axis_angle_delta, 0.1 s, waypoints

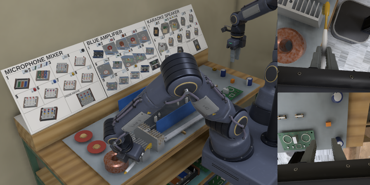R 406 -410 1013, 0 0 -100, -1 -100 0, 34. L 281 433 937, 10 -41 -90, -97 -25 0, 10. Base. Camera -377 949 1730, 65 -55 -51, -67 -74 -6

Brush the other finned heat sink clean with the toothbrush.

right position: 0.0 0.0 0.0; rotation: 1.00 0.05 0.04 0.3
left position: 0.0 -0.1 1.0; rotation: 0.59 -0.28 0.75 0.6; gripper: 0.0
base: 0.1 0.0 0.0
